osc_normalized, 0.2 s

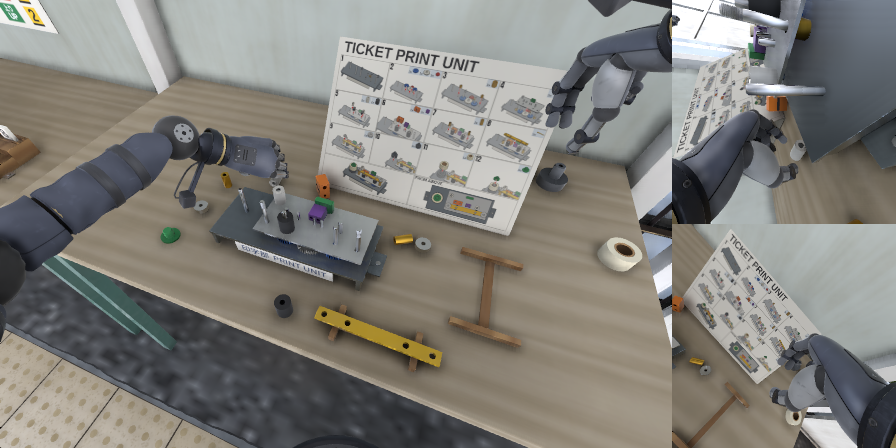R 485 -297 1135, 0 0 -100, 100 -9 0, 36, tips 15 21 125, 23 72 125, 6 73 125, -10 40 66, -21 39 59. L 692 133 887, 64 -15 -75, 22 97 0, 22, tips 15 -21 124, 15 -72 126, 7 -43 74, -10 -41 66, -22 -39 60. Base. Head 0 50. Camera 139 -11 1374, 64 1 -77, 0 -100 -1

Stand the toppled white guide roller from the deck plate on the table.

[0.000, 0.000, 0.000, 0.000, 0.000, 0.000, 0.24, 0.000, 0.000, 0.000, 0.000, 0.000, 0.000, 0.000, 0.000, 0.000, 0.000, 0.000, 0.000, 0.000, 0.000, 0.000, -0.003, 0.002, -0.072, 0.000, 0.000, 0.000, 0.55, 0.000, 0.000, 0.000, 0.000, 0.000, 0.000, 0.000, 0.000, 0.000, 0.000, 0.000, 0.000, 0.000, 0.000, 0.000, 0.000, 0.000, 0.000, 0.000, 0.000]
